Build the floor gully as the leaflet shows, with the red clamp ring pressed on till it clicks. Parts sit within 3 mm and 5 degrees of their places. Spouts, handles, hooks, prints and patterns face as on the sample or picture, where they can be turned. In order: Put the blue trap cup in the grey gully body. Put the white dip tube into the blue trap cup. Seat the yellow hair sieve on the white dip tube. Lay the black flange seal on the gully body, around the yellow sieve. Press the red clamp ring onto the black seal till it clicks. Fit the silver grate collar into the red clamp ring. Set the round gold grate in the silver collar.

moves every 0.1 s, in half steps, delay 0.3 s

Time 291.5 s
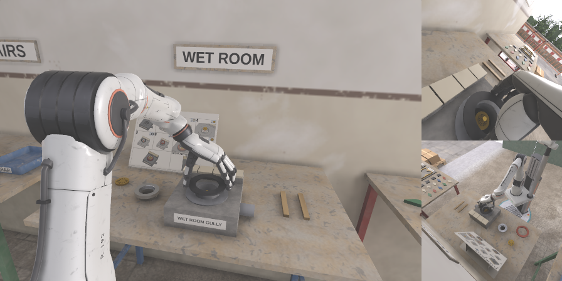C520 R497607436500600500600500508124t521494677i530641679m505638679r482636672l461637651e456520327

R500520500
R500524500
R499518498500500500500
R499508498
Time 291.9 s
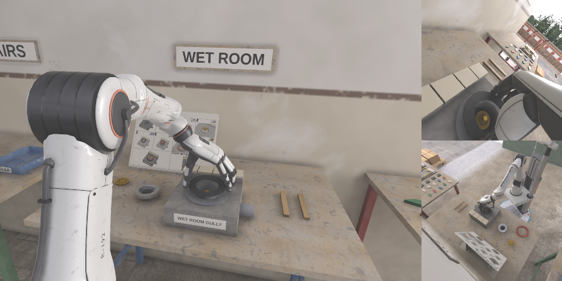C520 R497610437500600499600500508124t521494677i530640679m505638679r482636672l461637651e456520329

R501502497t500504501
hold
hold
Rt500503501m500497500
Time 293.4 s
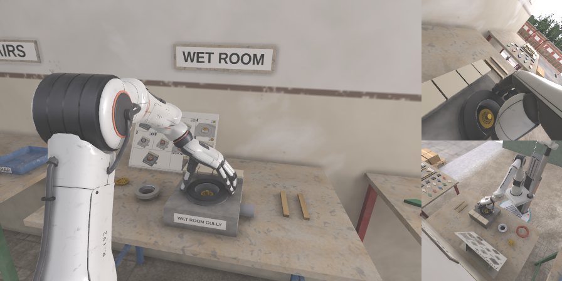C520 R497613437500600499600500508136t521479672i530653674m505653676r482654670l461646646e456520330

Rl499505497
Rl499504498
Rl499504497
Rl500501499
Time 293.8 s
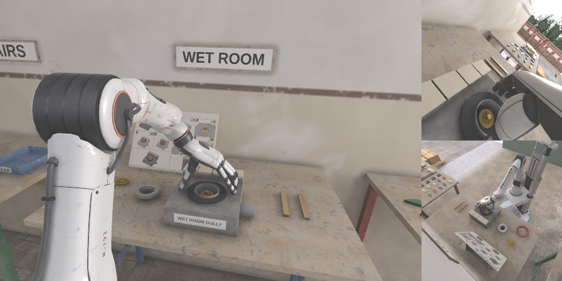C520 R497613437500600499600500508136t522480673i530654674m505654675r482655670l461648645e456520330

hold
hold
hold
hold
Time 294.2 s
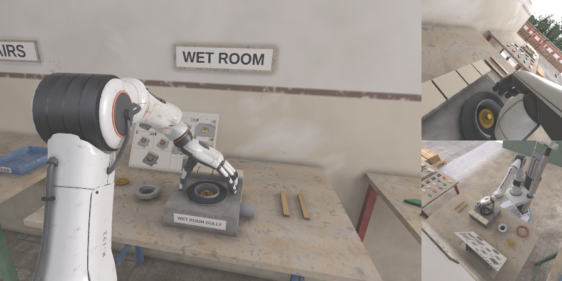C520 R497613437500600499600500508136t522479673i530654674m505654675r482655670l460652643e456520330

R498494497
R494476497
R480460497502496499500
R446460498510492497500
R414470497516488496500
R398484497525486495500
R398496497529484495500
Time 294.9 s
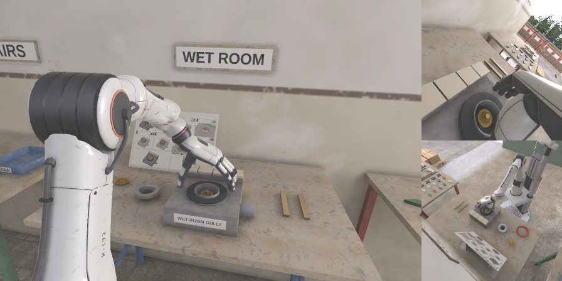C520 R494608437500600500600500510136t522479673i530654674m505654675r482655670l460652643e455519326

R397506495531482499500
R399510494528480501500
R398514497522478502500
R394516502514476501500
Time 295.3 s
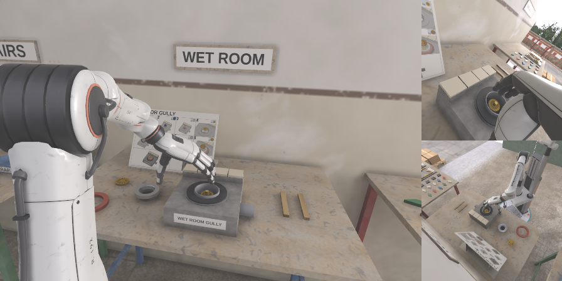C520 R469605438504597522597491521136t522479673i530654674m505654675r482655669l460652643e452516313

R395520504508476502500
R396520503501476502500
R395520504498476501500
R396520507494476501500
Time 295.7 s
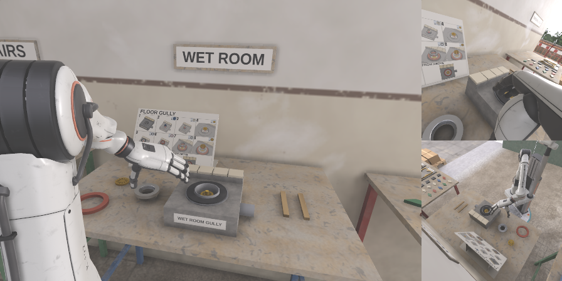C520 R446608439500594534593487536136t522479673i530654674m505654675r482655670l460652643e450516310

R399522508486478499500
R398522511477478496500
R398524513472480495500
R399524512469482494500
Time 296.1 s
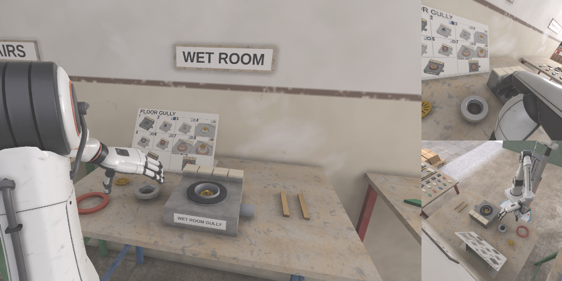C520 R426613440496595531586487550136t522479673i530654674m505654675r482655669l460652643e445517316

R397526512471482493500
R402526509478484494500
R423522506486488496500
R447516504493492499500
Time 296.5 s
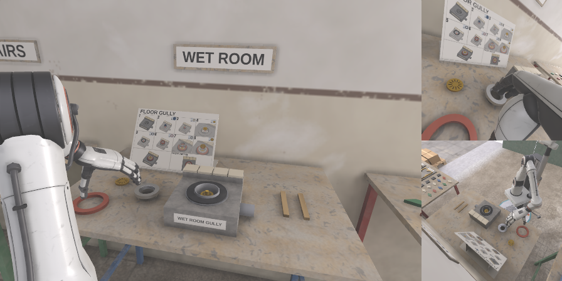C520 R401619442499600508577495564136t522479673i530654674m505654675r482655669l460652643e434523330

R476508502
R493502499
hold
R502498499
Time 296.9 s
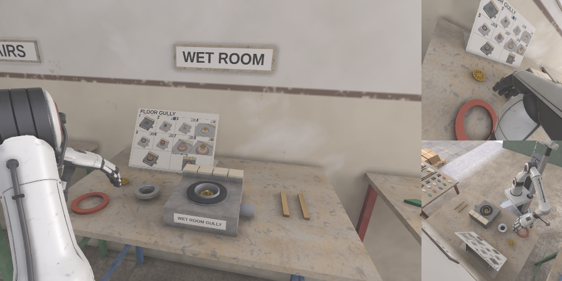C520 R388623442502600501573498569136t522479673i530654674m505654675r482655670l460652643e426528336

hold
hold
hold
R504498500
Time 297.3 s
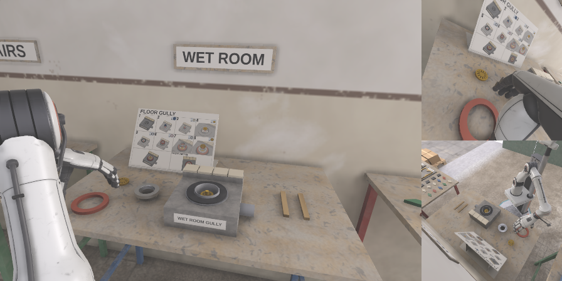C520 R388623442501600501572499569136t522479673i530654674m505654675r482655670l460652643e427527336

hold
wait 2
R500514496t500506503i500495503m500495503r500496502l500495503
R500528496
R501532497t500504502i500496502m501500500r500496503l500496503
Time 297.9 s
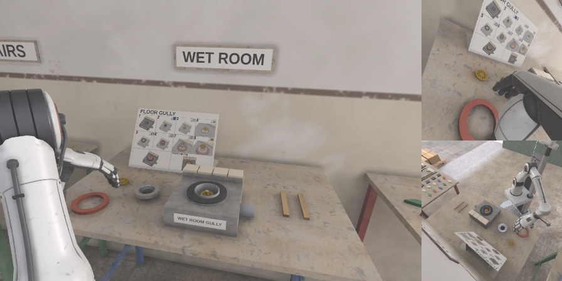C520 R388623442501600501573499569136t522479673i530654674m505654675r482655669l460652643e427527336

R501528497t500505502i500497501m500499500r500497502l500499501
R501526497t500501500i500499500m500498500r500500501l500501500
R502520499t500502501i500499501m500498501r500499500l500499500
R502510499t500499500i500501500m500499501
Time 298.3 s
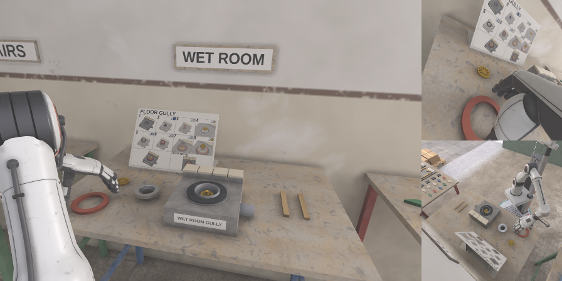C520 R388630442501600501573499569136t522485676i530648677m506651677r482650673l460647646e426528337

R502502499
Rm500499500l500498502
hold
Rt500505501i500498500m500498499r500497500l500502499
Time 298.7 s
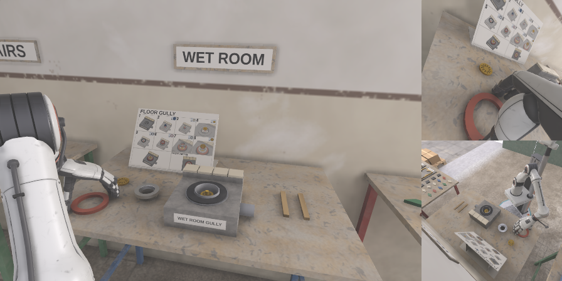C520 R388633442501600501573499569136t522485675i530648677m506648678r482649673l460646646e425529338

Rt499507501i500496501m500496500r500495500l500501500
Rt500507501i500496501m500495500r500495500
Ri500493500m500494500r500495500l500498501
Rt500502500m500495500r500495500l500496502
Ri500496500m500495500r500495500l500495503
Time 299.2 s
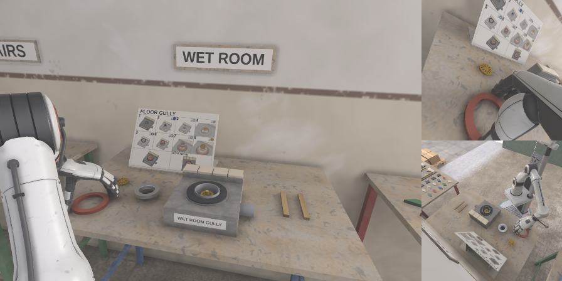C520 R388633442501600501573499569132t521491676i530644678m506644678r482644673l460645647e425529338

Rt500496500i500501500m500495500r500495500l500495503
Rm500499500r500495500l500496502
Rt500505502i500495501m500499500r500496500
Rt500514503i500490501m500497500r500497500
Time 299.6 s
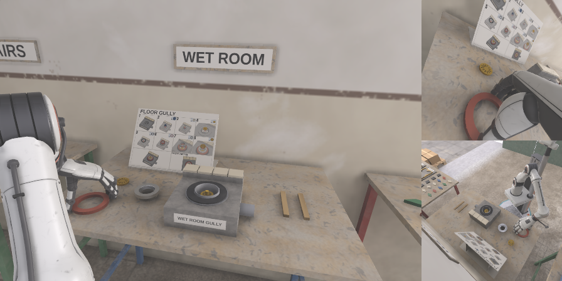C520 R388633442501600501573499569126t521491676i530639678m506638678r482637673l461638651e425529338

Rt500520503i500488501m500495500
Rt500518503
R503498498t500518502i499489501m500494500r500498500l500498501
R511486499i499488501m500493500
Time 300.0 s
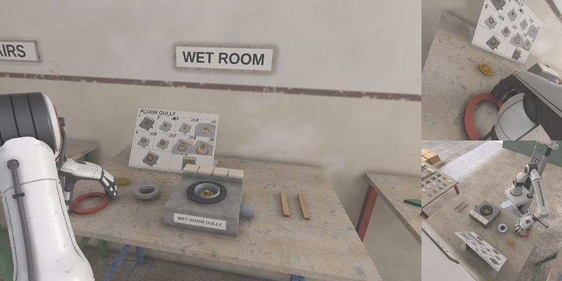C520 R388633442501600501573499569121t521494678i530636678m506637678r482633673l461635652e425529338

R521472497
R551462497
R581460494
R602460494
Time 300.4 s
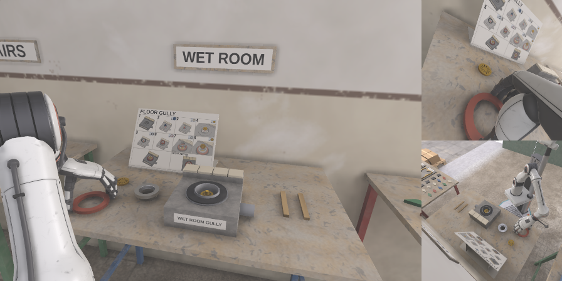C520 R391629442501600501572499569120t521494677i530635678m506636678r482631673l461633653e427528336

R603462491
R605464492
R605464492
R606466494
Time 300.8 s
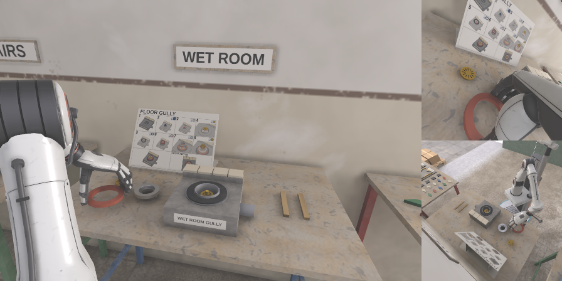C520 R412621441500600501572499569120t521494677i530635678m505636678r482631673l461633653e437522329

R605466492
R604468493
R602468494
R604472493
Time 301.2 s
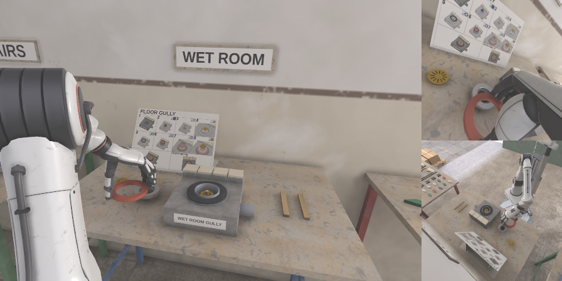C520 R435614439500600501572499569120t521494677i530635678m505636678r482631673l461633653e447518320

R605472492
R605474492
R608474493
R607480491
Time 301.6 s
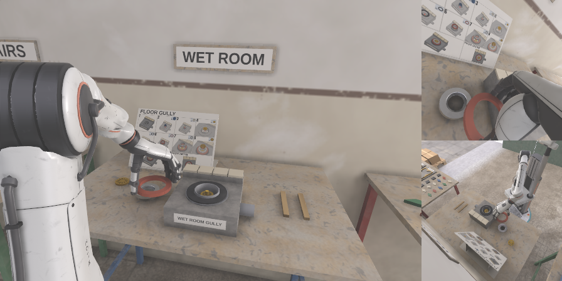C520 R455609438500600501572500569120t521494677i530635678m505636678r482631673l461633653e452516312

R605484492
R605490492
R601494492
R578502493
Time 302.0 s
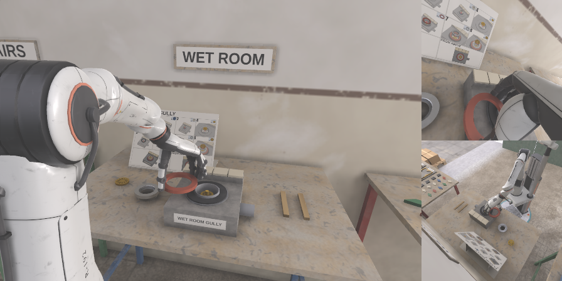C520 R481604437500600501572500569120t521494677i530635678m505636678r482631673l461633653e454516309

R557508496t501518503
R529508498
R508502498
hold
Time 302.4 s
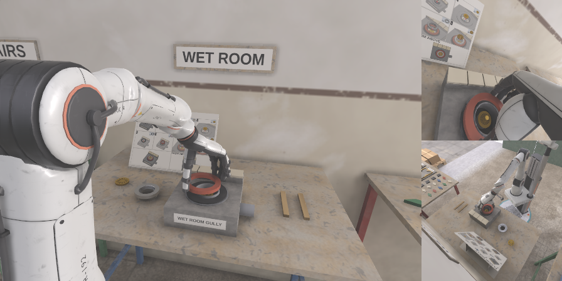C520 R495605436500600501572500569120t521494677i530635678m505636678r482631673l461633653e456516310

hold
hold
hold
hold
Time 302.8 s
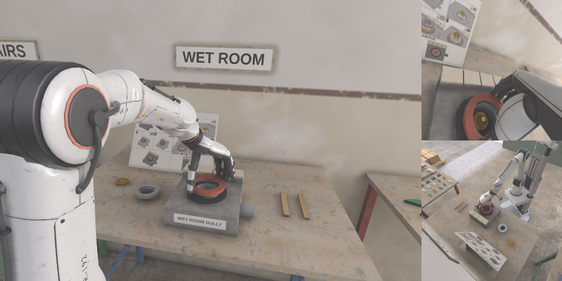C520 R497606436501600501572499569120t521494678i530635678m505636678r482631673l461633653e456516310

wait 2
R501510497t502530503i500482502m500491500
R501522497t502543502i499476501m500487500
R501524497t502544502i499475501
R502518499t502544501i499473501m501486500r500499500
R502514499
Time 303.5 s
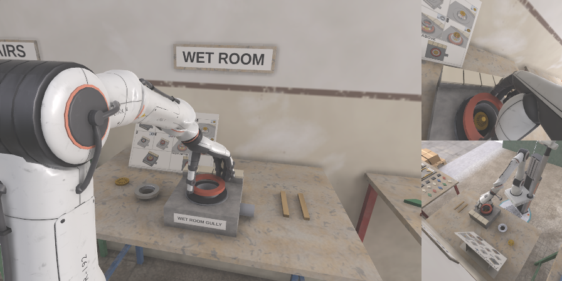C520 R497608436501600501573499569119t522495678i530636678m505636678r482631673l461633653e456516310

R501514497t501543501
R501514497
R501520497
R501526497
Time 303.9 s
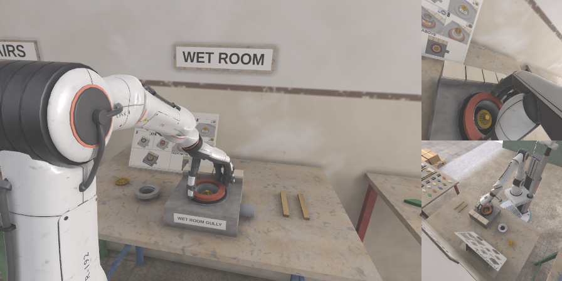C520 R497611436501600501573499569119t521496678i530636678m506636678r482631673l461633653e456516311

R501532497t502545501i499475501m500487500
R500538496
R500542496
R500544496
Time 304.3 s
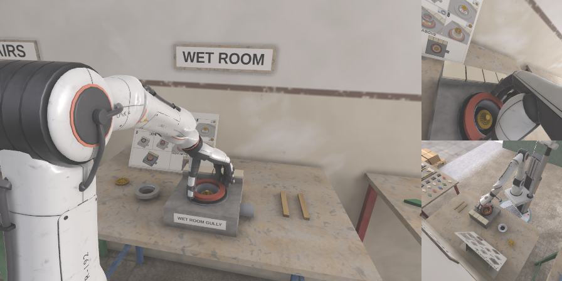C520 R497611436501600502573498569119t521495678i530635678m505636677r482631673l461633653e456516312

hold
hold
R500532496
R500522496
R500510496
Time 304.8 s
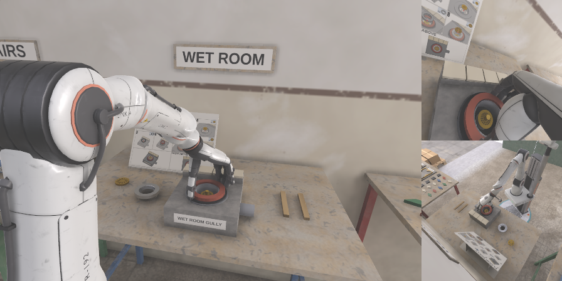C520 R497612436500600502573499569119t520495678i529635678m505636677r482631673l461633653e457516312

R500502496
R501496497
R501492497
R501490497
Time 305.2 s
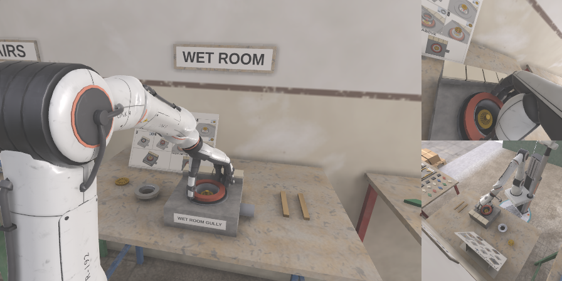C520 R497611436500600501573499569119t520496678i529636678m505637677r482631673l461633653e456516312

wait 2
R501494497t500522502i500487501m500493500
R501496497t499500500i500500501m500500501
Rt500499500i500501500m500501500r500501500l500501500
R499492498t500499500i500501500m500501500r500502500l500502499
R495480498t500499500i500502499m500502499r500503500l500503499
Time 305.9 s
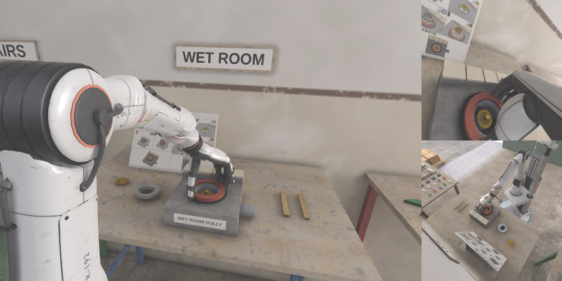C520 R497611436501600501573499569121t521495678i530637678m505638678r482631673l461633653e456516311

R485468502502500499500t500499500i500503500m500503500r500504500l500504498
R459468509512502498500t500494499i500509500m500508500r500510500l499509496
R435476515523504496500t501495499i500507500r500512500l499510495
R429486516529504495500i500502500m501504500r500510500
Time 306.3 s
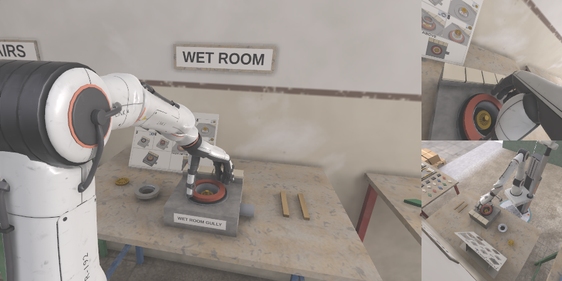C520 R495607436501600502573498569126t521492677i530640677m505640677r482634673l461635652e456516310

R431494515532504496500
R426500518532504500500
R419502522528504505500
R413508525517506509500
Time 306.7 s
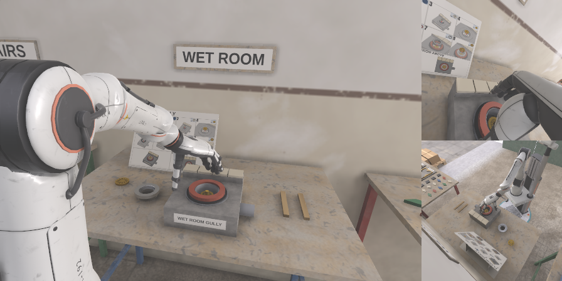C520 R481603441506597522574481564136t521488676i530643679m506647678r482647673l461642649e454515303

R414512530503506510500
R414516534491506509500
R416520535483506510500
R431524532474506507500
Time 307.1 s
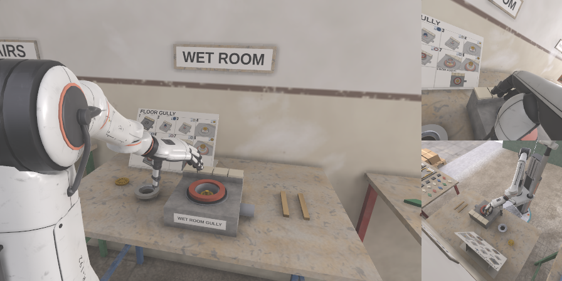C520 R463605448503594534578476558136t521487676i530642679m506647678r482647673l461642649e453516307

R440526528469504506500
R447532525467502502500
R449540524469502501500
R460542518479502500500
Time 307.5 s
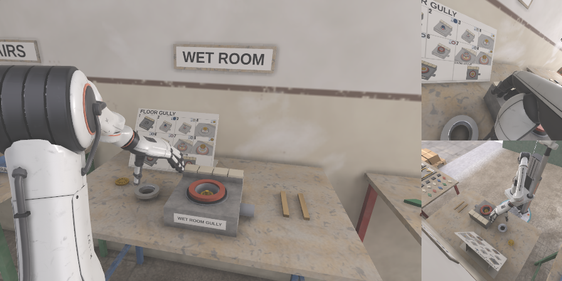C520 R447610454500598517582490557136t521487676i530642679m506647678r482647673l461642649e448519324

R475534509489502501500
R489518501
R497504499
hold
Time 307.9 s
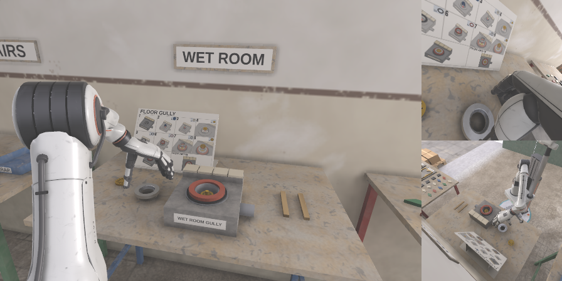C520 R437620457500600499583500556136t521487676i530642679m506647678r482647673l461642649e442525339

hold
hold
hold
hold
hold
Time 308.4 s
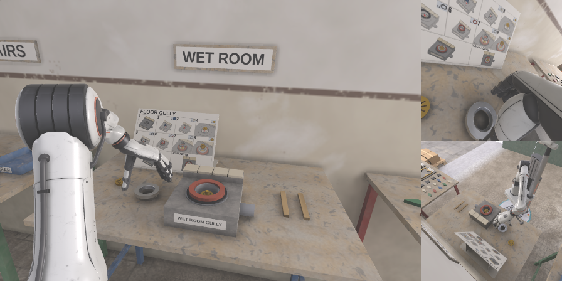C520 R437620458500600500583500556136t521487676i530642679m506647678r482647673l461642649e442525339

R502498499
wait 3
R501510497t500506500i500499499m500494500r500495500l500495503
R501524497t500512500i500494499m500488500r500489500
R501532497t500511500i500494499m500488500r500488500
R499526498t500504500i500496498m500495500r500496500
R501524497t500505500i500503499m500498500r500496500l500498501
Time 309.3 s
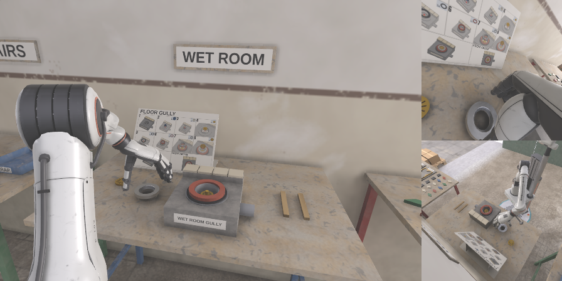C520 R437623458500600500583500556123t522495677i530638680m506640678r482641673l461637651e442526340

R501520497t500516501i500497501m500495500
R501512497t500502500i500499500m500499500r500498500l500499500
Rt500495499i500497499m500499500l500499500
Rt500492499i500499499m500501500
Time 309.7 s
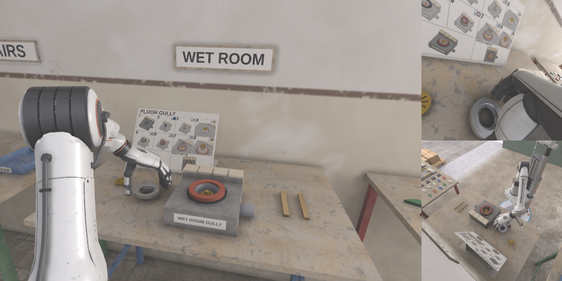C520 R437628458500600500583500556107t522506677i530635678m506633678r482633673l461635652e441527342

hold
Rt500504500i500497500m500497500r500498500l500488503
Rt500507500i500494500m500495500r500495500l500486503
Ri500494500m500495500l500489502
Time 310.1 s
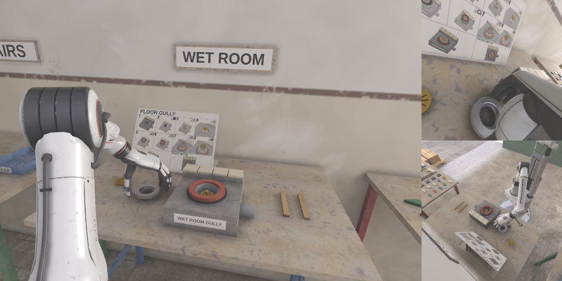C520 R437629458500600500583500556109t522501676i529632678m506632678r482633673l461634652e441527342

Rt500506500i500494500m500495500r500495500l500493501
Rt500506500i500494500m500495500r500495500l500494500
Rt500506500i500494500m500495500r500495500l500495500
Rt499500500i500499500m500495500r500495500l500496500
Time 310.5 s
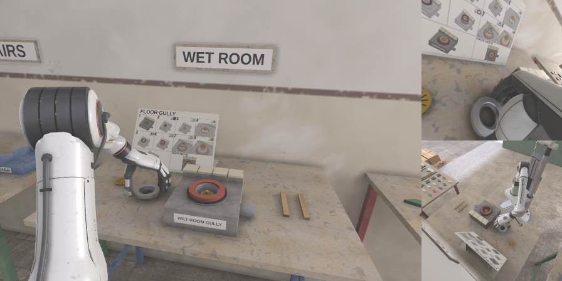C520 R437629458500600500583500556095t522509676i529625678m506626678r482628673l461619655e441527342

Rt500502500i500498500m499500500r500494500l500506500
Rt500510500i500495500m500499500r500495500
Rt501519500i500491501m500497500
R501494497t501523499i500488500m500495499
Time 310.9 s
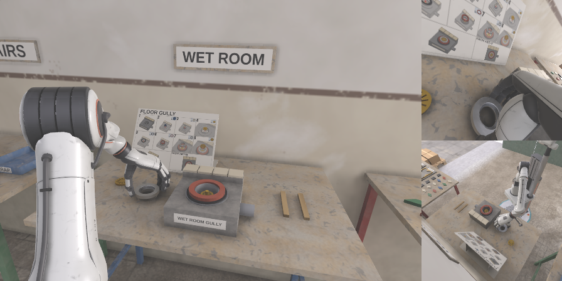C520 R437629458500600500583500556091t521510676i529623678m506623678r482619673l460618655e441527342

R503480498t501521499m500494499
R507462496i500486499m500493499r500499500l500499500
R522436490
R540420482
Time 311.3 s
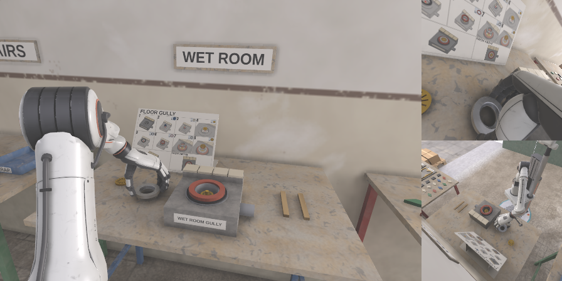C520 R437626458500600500583500556088t521513677i530623678m506623678r482618673l461620655e441526341

R560418476
R573430471
R584442470
R589452467499500498500
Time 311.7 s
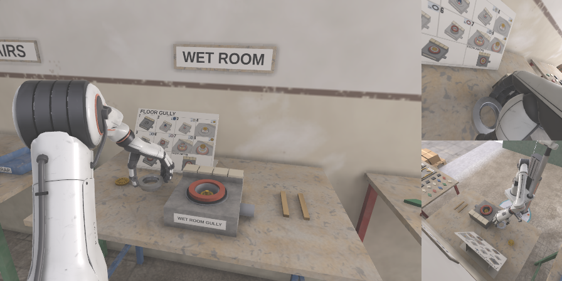C520 R447611454499600500583500556088t521513677i530622678m506623678r483617673l461619655e445522333

R593464465
R598470462
R598478462
R598484462
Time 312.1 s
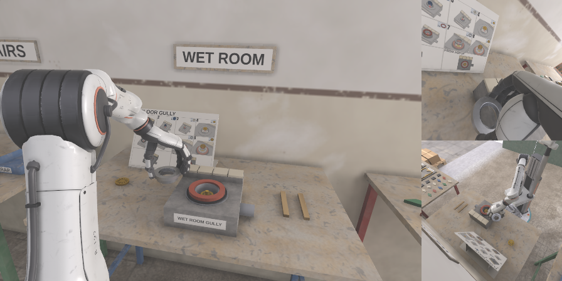C520 R467602447500600500583500556088t521513677i530622678m506623678r483617673l461619655e451518323

R595494461
R592502463
R573508471
R550510479
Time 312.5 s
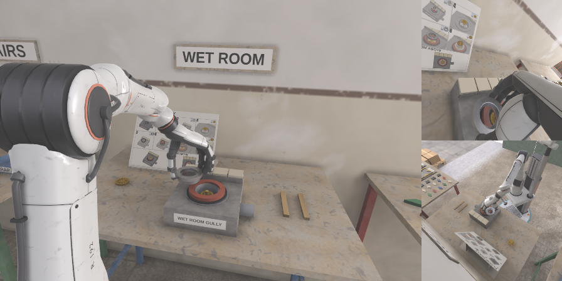C520 R485600440499600500583501556088t521513677i530622678m506623678r483617673l461619655e455516315

R524504489
R507500496
hold
hold
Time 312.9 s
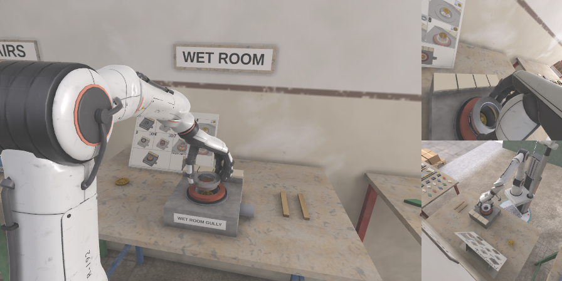C520 R497602436499600500583500556088t521513677i530622678m506623678r483617673l461619655e456516312

R501512497
R501524497t502521499i498487500
R501530497
R499524498
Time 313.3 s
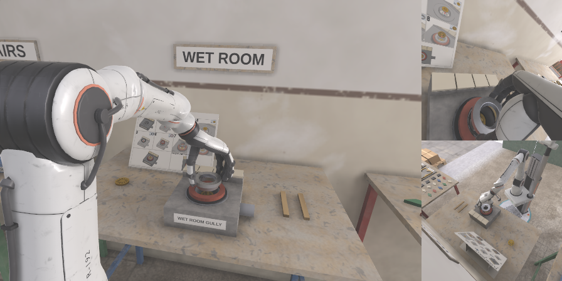C520 R497603436500600500583500556088t521513677i530622678m506623678r483617673l461619655e456516312

R499514498
R501504497
hold
hold
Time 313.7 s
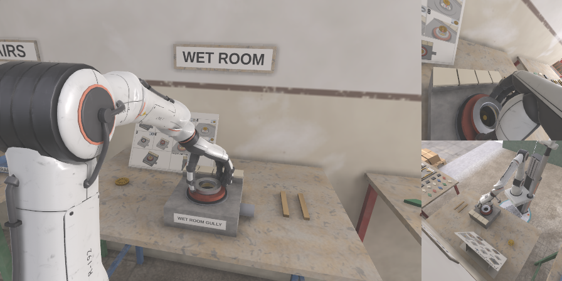C520 R496608436500600500583500556088t522513677i529623678m505623678r483617673l461619655e456516314

R501498497
hold
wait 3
R501498497500500500500
Rt500520498i500486500m501493500
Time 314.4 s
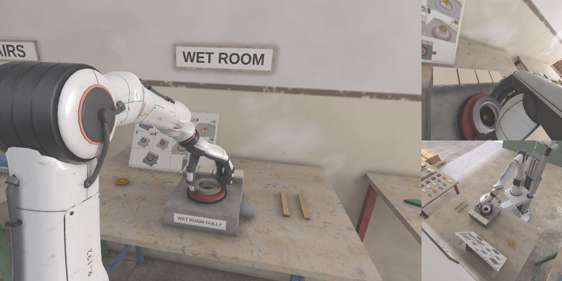C520 R496608436500600500583500556088t522514677i529623678m505623678r483617673l461619655e456516314

hold
Rt500519499i500487500m501494500
Rt500509500i500494500m500497500
R499500498t501500500i499500500m499500500
Rt501499500i499501500m500501500r500501500l500501500
